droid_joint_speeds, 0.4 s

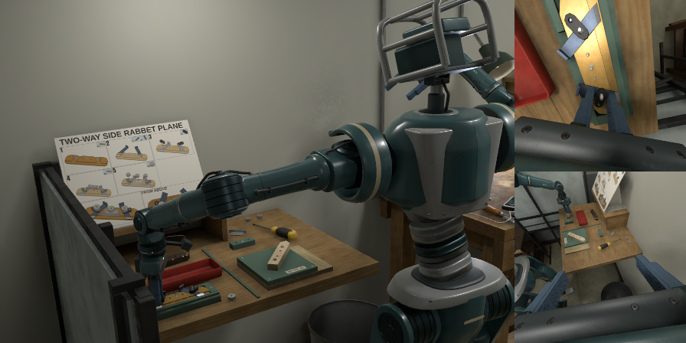R joints 87 60 -47 86 -52 92 -50, 466 -248 456, 14 80 -58, 99 -7 14, 110. L joints 104 96 -128 78 -86 67 -133, 297 642 39, 0 0 -100, -91 42 0, 22. Torso joints 484. Base. Camera -957 913 714, 88 -40 -27, -42 -90 -5

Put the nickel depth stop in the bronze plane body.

[0.00, 0.00, 0.00, 0.00, 0.00, 0.00, 0.00, 0.00, 0.05, 0.08, 0.19, 0.11, -0.12, 0.22, 0.11, 0.85, 0.000, 0.000, 0.000, 0.000]
